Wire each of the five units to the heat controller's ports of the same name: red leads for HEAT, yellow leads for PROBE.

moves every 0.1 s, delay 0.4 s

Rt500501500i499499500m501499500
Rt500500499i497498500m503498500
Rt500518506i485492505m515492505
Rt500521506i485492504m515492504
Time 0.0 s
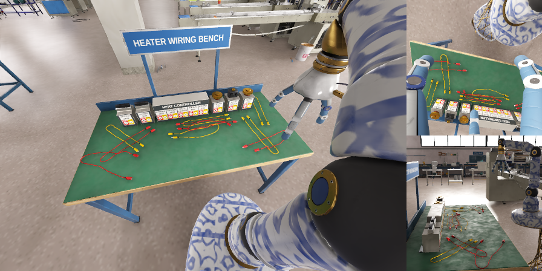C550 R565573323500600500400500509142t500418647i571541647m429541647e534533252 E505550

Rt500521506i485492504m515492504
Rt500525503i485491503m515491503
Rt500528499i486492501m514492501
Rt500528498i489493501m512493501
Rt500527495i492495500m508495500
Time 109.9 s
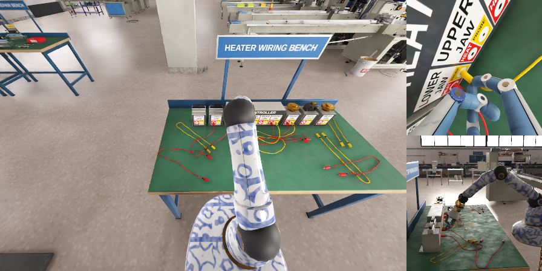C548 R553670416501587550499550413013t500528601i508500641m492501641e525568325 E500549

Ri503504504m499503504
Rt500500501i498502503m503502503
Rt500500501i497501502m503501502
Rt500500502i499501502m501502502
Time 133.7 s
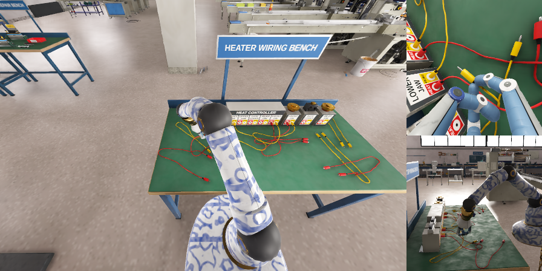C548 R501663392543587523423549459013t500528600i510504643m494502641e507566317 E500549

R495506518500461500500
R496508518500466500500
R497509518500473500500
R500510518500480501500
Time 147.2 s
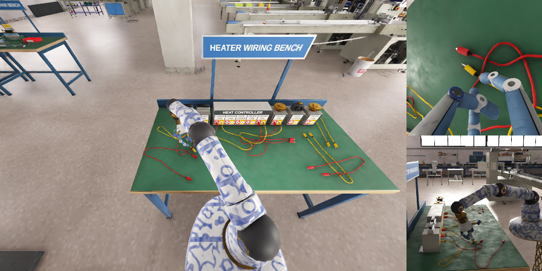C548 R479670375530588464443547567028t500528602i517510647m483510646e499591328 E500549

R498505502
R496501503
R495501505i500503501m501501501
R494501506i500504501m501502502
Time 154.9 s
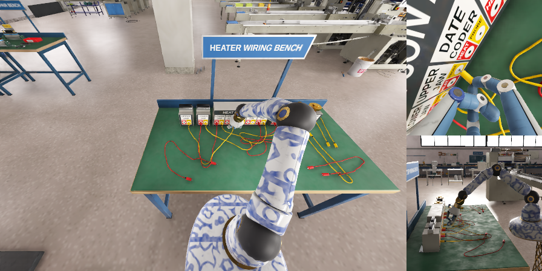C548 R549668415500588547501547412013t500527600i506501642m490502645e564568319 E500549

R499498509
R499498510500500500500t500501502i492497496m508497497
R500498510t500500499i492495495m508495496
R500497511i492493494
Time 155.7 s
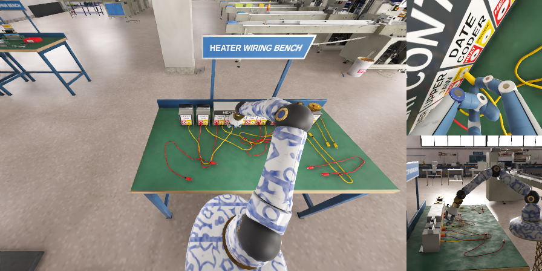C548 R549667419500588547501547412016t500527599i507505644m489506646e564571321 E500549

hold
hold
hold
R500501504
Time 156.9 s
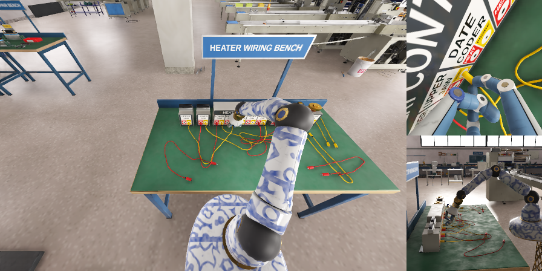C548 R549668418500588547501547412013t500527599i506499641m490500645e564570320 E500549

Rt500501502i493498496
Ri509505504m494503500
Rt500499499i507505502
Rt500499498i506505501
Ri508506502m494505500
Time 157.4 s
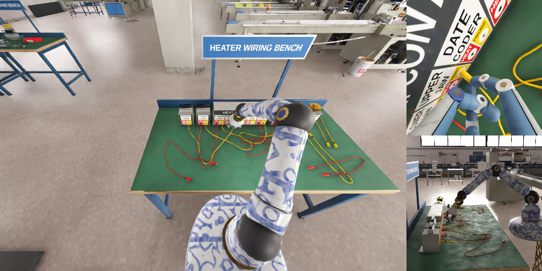C548 R549668417500588548501548412013t500528600i506498641m491498645e564569320 E500549

Ri506506503m497506501
Ri503506504m499506502
Rm501504502
Rt500500501
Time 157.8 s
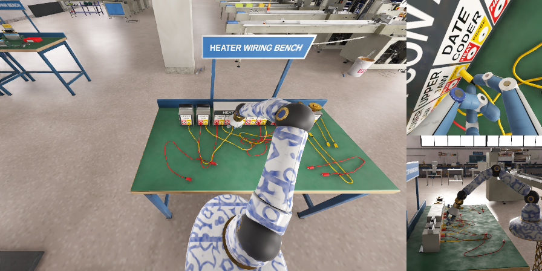C548 R549668417500588547501547412020t500528600i512502642m486501644e564569320 E500549

Rt500501502m501501501
Ri499500500
Rt500501502
hold
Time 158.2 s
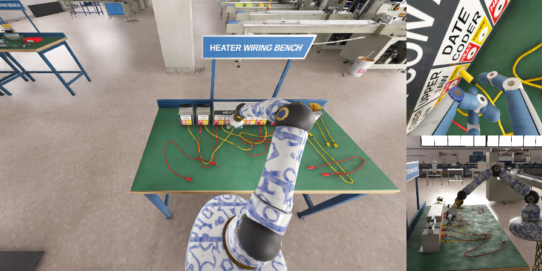C548 R549668417500588547501547412026t500528601i516508646m485508647e564569320 E500549

Rt500500501
R500499499
R500494495
R499489489500501500500
R492484479500503500500
R483483470500507500500
R471485462500513500500
R462489458500518500500
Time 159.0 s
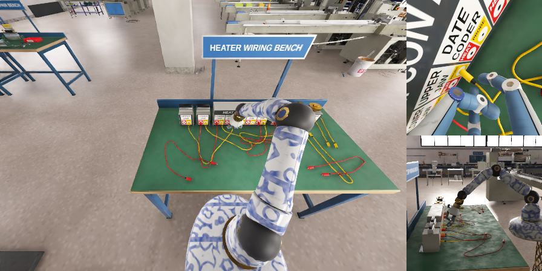C548 R549667415500588547501547412026t500528603i515508646m485508647e564567318 E500549

R457493456500522500500
R456495457500526500500
R456498458500529500500
R455499460499531500500
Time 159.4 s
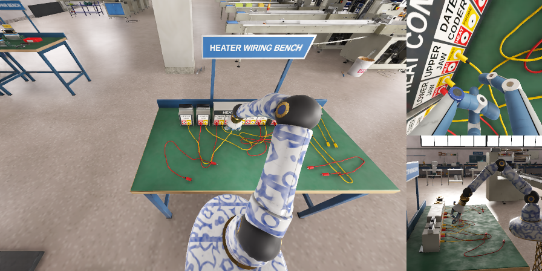C548 R541661402506588547489548413026t500529602i515508646m485508647e548553310 E500549

R455500461499531500500
R456500462499532500500
R457501462500533499500
R456501462500533499500
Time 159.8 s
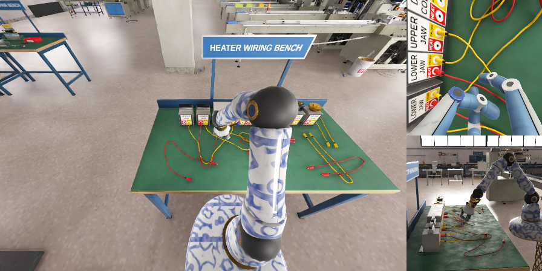C548 R523660384522588542458548423026t500528603i515508646m485508647e528548303 E500549

R456501461500532500500
R456501461499532500500
R456501461499531500500
R456502460499530500500
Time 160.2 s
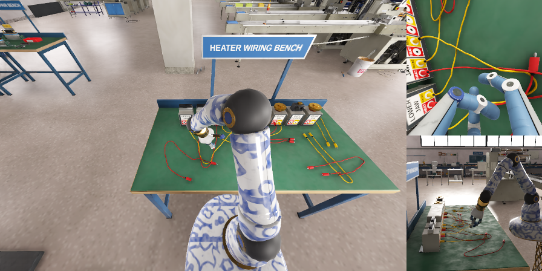C548 R506660368538588528428547449026t500529602i515508646m485508647e516550303 E500549

R456503459500528501500
R456503459500526501500
R459505460500522500500
R465507463499517500500
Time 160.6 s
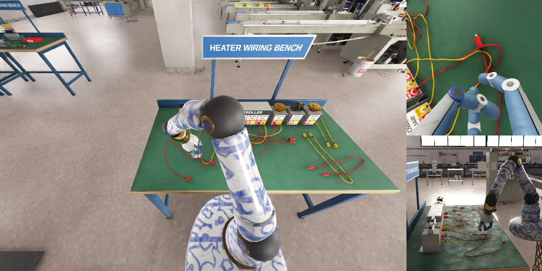C548 R488660351546588509413547485026t500529602i515508646m485508647e505554303 E500549

R476511469499512501500
R486514476499508501500
R497514486
R503511493
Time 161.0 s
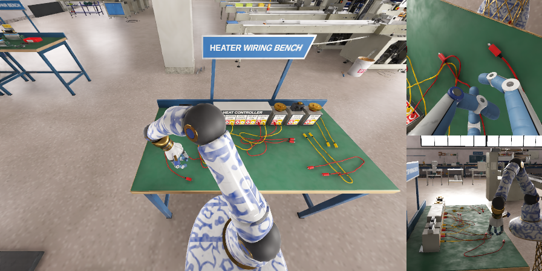C548 R471662335546588493413547516026t500528602i515508646m485508647e496559302 E500549

R505507498
hold
hold
hold
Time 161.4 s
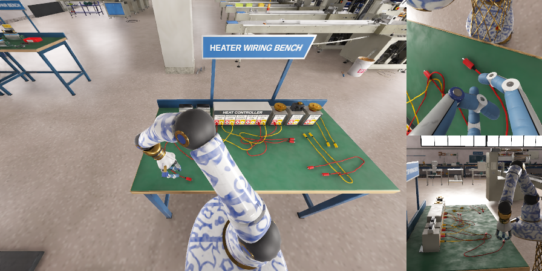C548 R467667326545588488415547523026t500529602i515508646m485508647e493560302 E500549

R504501499500501500500
R508504498
R513510498500502500500
R515514497500503500500
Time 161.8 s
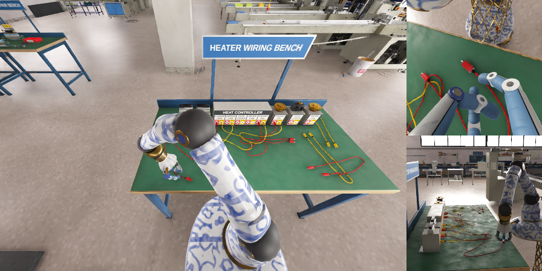C548 R468668326545588488415547523026t500528603i515508646m485508647e493560302 E500549

R512516498500503500500
R506515499
R502512500
R500508500
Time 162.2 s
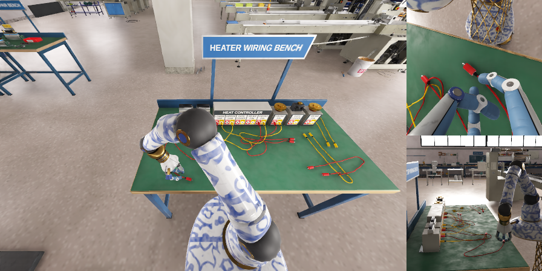C548 R471671325545588487415547525026t500529602i515508646m485508647e494560303 E500549

Rm500502501
Ri501504502m499505501
Ri502507503m499509502
Ri501510503m498512503
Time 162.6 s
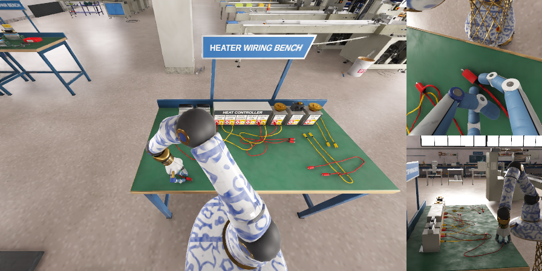C548 R474677324544588486416547527024t500528603i515507646m485506646e494562305 E500549

R501503500i491501500m510503500
Ri486495493m514496493
Rt500500499i488495493
Ri494498496m505499496
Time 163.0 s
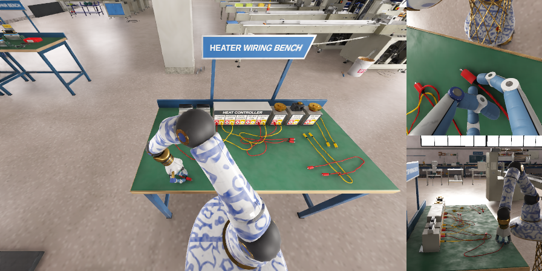C548 R473677324544588486416547527024t500528603i514507646m486506646e493562305 E500549

Ri493501497m505502498
Rt500500501i492501497
Ri492500497
hold
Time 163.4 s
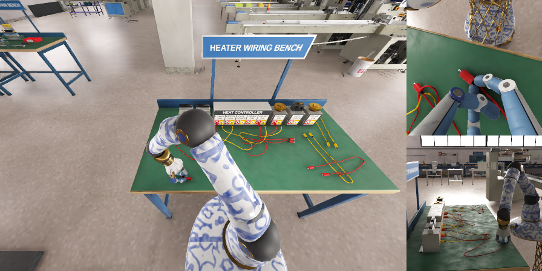C548 R474678324544588486416547527016t500529602i509503643m491504643e493562305 E500549

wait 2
R500493500
R500485500
R500472501500497500500
R499462504500492500500
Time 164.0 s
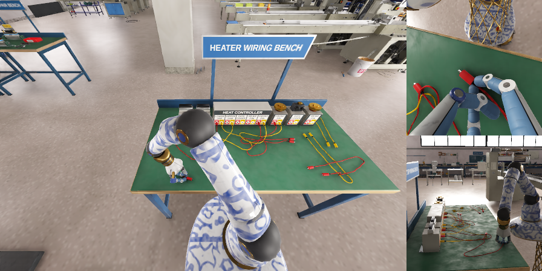C548 R474677324544588486416547527016t500529603i509504644m491504643e493562305 E500549

R498457516500485499500
R496458530500478499500
R494467542500473499500
R493478549500470499500
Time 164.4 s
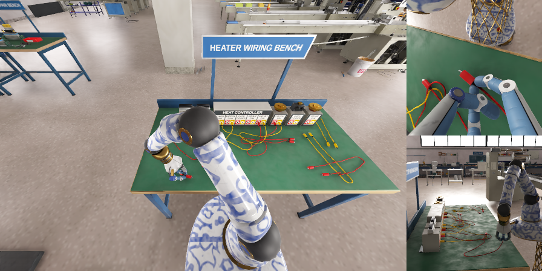C548 R473667325545589488414546523017t500529603i508505644m490505644e497557301 E500549

R493488552500467499500
R493493552500466499500
R494497552500465499500
R494499552500464500500
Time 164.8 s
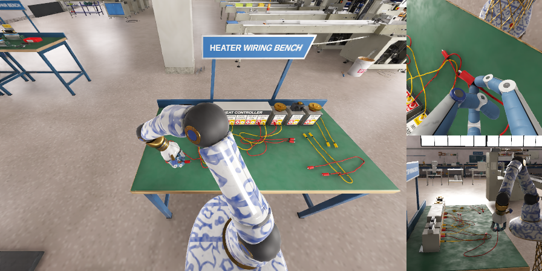C548 R471653341546588505412547491017t500528603i508505644m490505644e500554300 E500549

R494501551500464500500
R494502551501464500500
R494504552501464500500
R494507553501465500500
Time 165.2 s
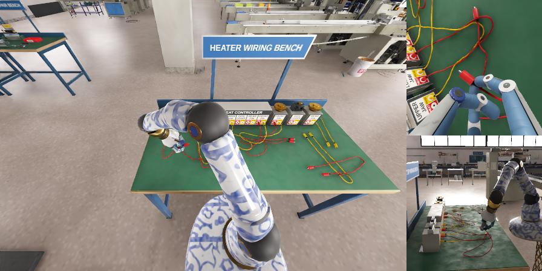C548 R469651363539588526427547450017t500529603i508505644m490505644e502557305 E500549

R495511555501467500500
R495515554500469501500
R496521549500474501500
R497525542501479501500
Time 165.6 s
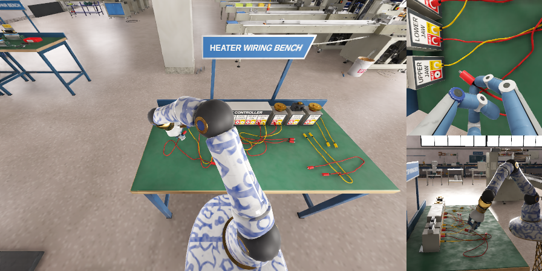C548 R466652385522588542459547422017t500528603i508505644m490505644e506560311 E500549

R498527531501485501500
R500527522501490501500
R500522513
R500515508501498500500
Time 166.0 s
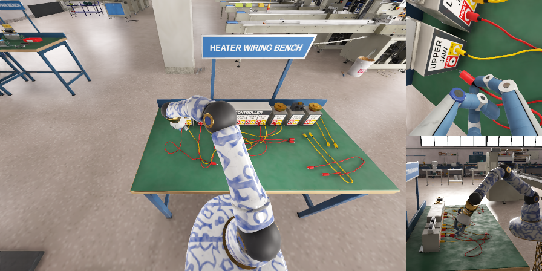C548 R464660405506588547490547412017t500529603i508505644m490505644e511570322 E500549

R500508504
hold
hold
hold
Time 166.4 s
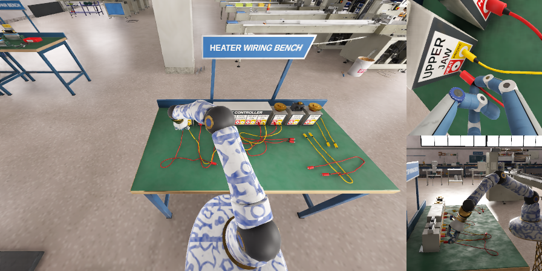C548 R463668412501588548498548412017t500529603i508505644m490505644e511577327 E500549

R499499501
R499499503
R499499505
R500500507
R500500507
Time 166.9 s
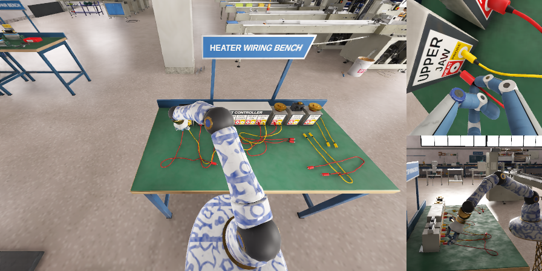C548 R463669413501588548498548412017t500529603i508505644m490505644e511578328 E500549

R500500505
R500499503
R501500503
hold
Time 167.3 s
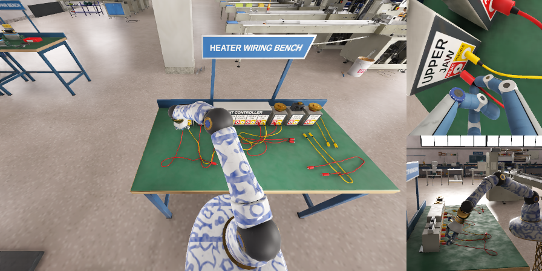C548 R463669415501588548498548412017t500529603i508505644m490505644e511580329 E500549

hold
hold
R500499503
R500499505
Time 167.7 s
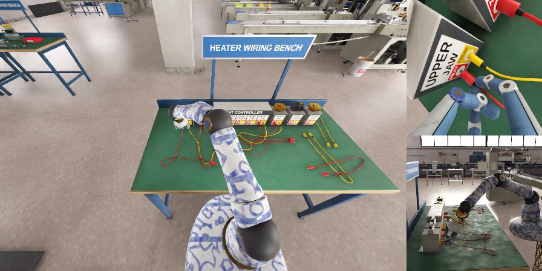C548 R463669416501588548498548412018t500528603i508506644m490507644e511581329 E500549

R500499508
R500498509
R500497510
R501498510
R501499510
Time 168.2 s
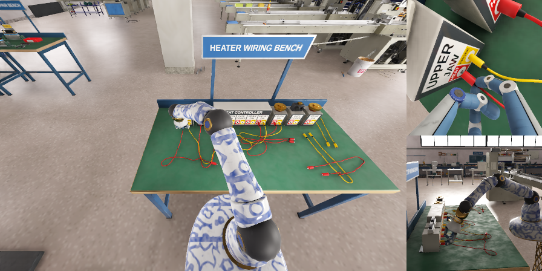C548 R463669417501588548498548412019t500529603i508508644m490508644e511582330 E500549

R500499509
R500499509t500499497
R500500508i492490495m505492497
Ri492488495
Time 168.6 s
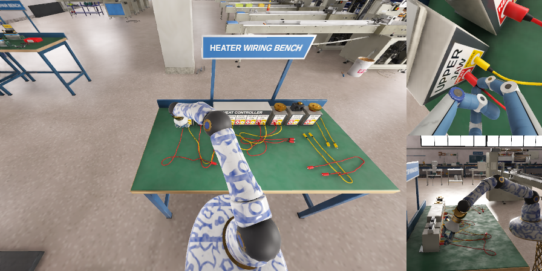C548 R463668420501588548498548412022t500528603i508511644m490511645e510585331 E500549

R500500507i492490495m506492496
hold
hold
R500502503
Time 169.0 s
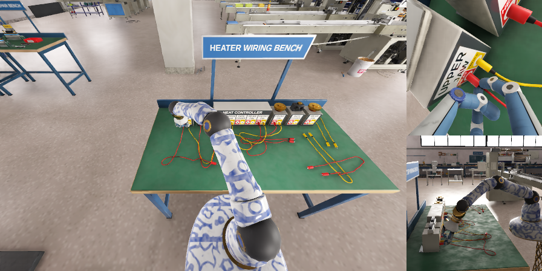C548 R463668421501588547498547412024t500528600i508514645m490514645e510585332 E500549

R501503499
R501503496
R500503494
R500503493t500501502i492495495
R500502494t500501500i491498495m507499497
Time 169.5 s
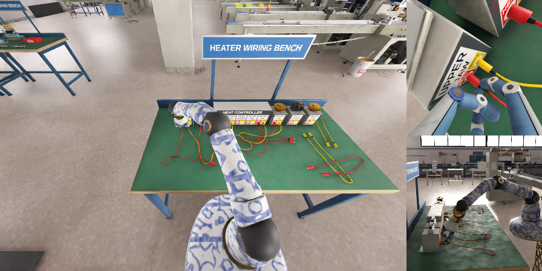C548 R463668420501588548498548412024t500528600i508513645m490513645e510584331 E500549

R500501496t500500499m509502497
R499500497499500500500i491501496
Ri491500496m511502496
Rt500500501i491500495
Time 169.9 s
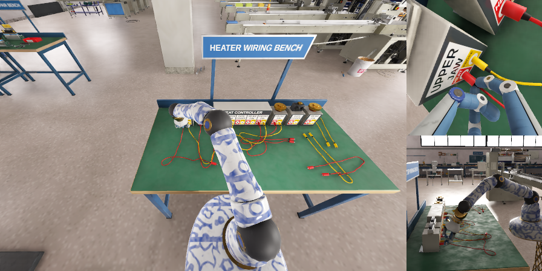C548 R463669418501588548498548412016t500528601i507505643m490505644e511582329 E500549

Ri506503500m494503499
Rt500500502
Rt500500502i506504499
Ri507504500m493504500
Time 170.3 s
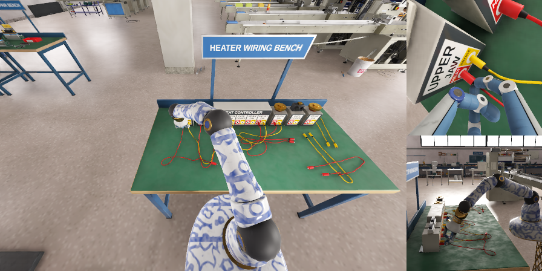C548 R463669417501588548498548412015t500528599i506505643m491506644e511582329 E500549

Rt500500498i506503503m498501502
Ri502500503m500500502
Ri499498502m503498501
Ri499498502m502499502
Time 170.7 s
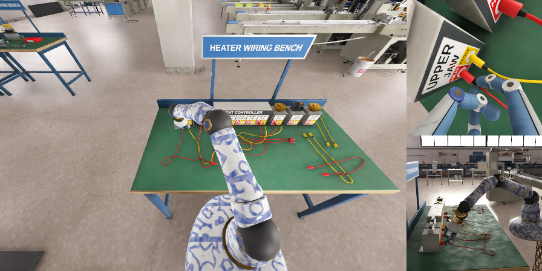C548 R463669417501588548498548412023t500528602i511508642m485509643e511582329 E500549

Ri500500502
Rt500500501m500500502
Ri500500501
Rt500500501
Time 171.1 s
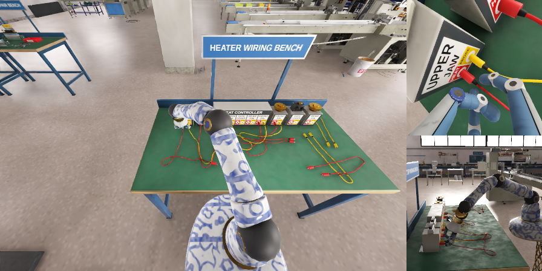C548 R463669417501588548498548412025t500528599i515509644m485509644e511582329 E500549

Rt500500502
R501499499
R501495496
R501490490500501500500e505489496
R504485481500505500500
R509483472500511500500
R516486463500520500500
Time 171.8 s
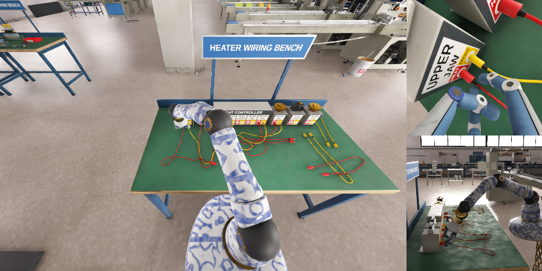C548 R463668416501588548498548412026t500528602i515509647m485509647e511581329 E500549

R520490458500527500500
R522493458500533500500
R522495460500537500500
R522498462500539500500
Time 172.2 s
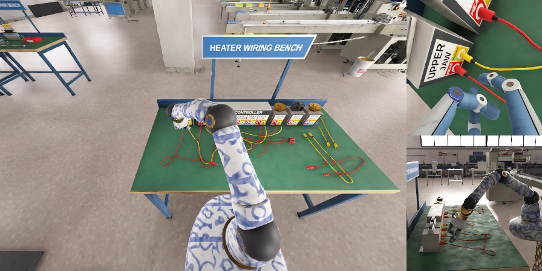C548 R467663405508588547485548414025t500528602i515509647m485509647e511570323 E500549

R522499464499540500500
R522499465499540499500
R521500466499540499500
R522501466499540500500
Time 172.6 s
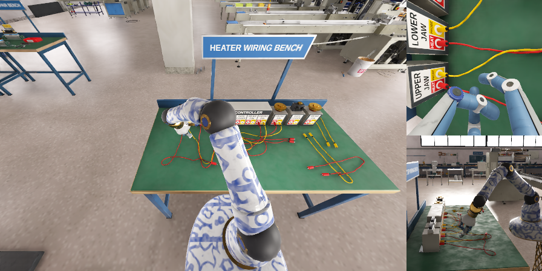C548 R476661388528588538445548431026t500528602i515509647m485509647e507563315 E500549

R523502465500539500500
R525503464500538500500
R526504463499537500500
R526505465499532500500
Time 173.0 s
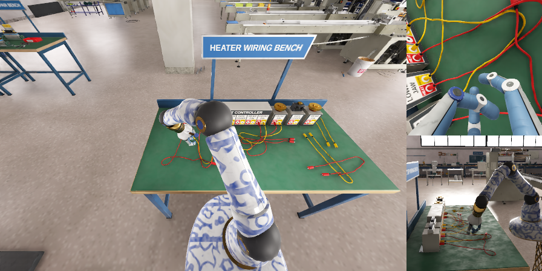C548 R486661374544588517417547471026t500528602i515509647m485509647e505562313 E500549

R525507468499526500500
R522510474499519500500
R519512481499512500500
R513512489499506500500
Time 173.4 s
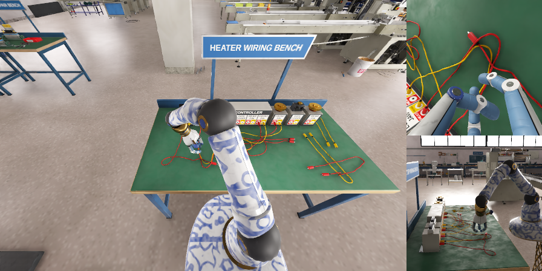C548 R496663358546588493413547514026t500528602i515509647m485509647e508559311 E500549

R509510495
R504506498
hold
R500500500
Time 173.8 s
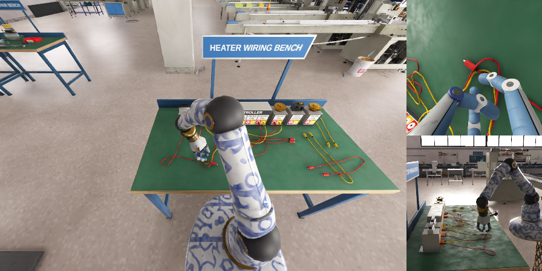C548 R504667350544588484417547531026t500528602i515509647m485509647e511557310 E500549

hold
hold
hold
Ri506504500m494504500
